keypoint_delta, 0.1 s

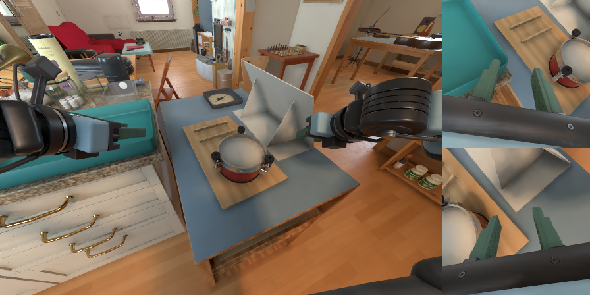R 258 279 337, -3 78 63, 99 12 -10, 44. L -206 206 272, 26 58 77, 95 0 -32, 43. Base. Head -8 44. Camera 455, 0 69 72, 100 0 0

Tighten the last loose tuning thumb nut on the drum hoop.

R553506491499482518501475529 L500500500500500500500500500 B500500500
